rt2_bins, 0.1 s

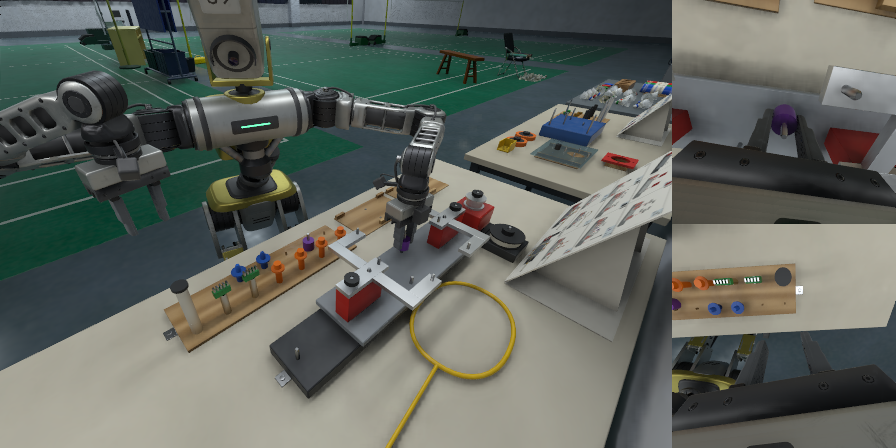R 329 -268 242, 0 0 -100, 42 -91 0, 46. L 440 244 88, 1 0 -100, -18 98 0, 31. Base. Camera 879 -180 559, -72 38 -58, 47 88 1

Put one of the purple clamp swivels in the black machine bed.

0 128 128 128 128 128 128 149 128 128 126 128 128 128 255 128 128 128
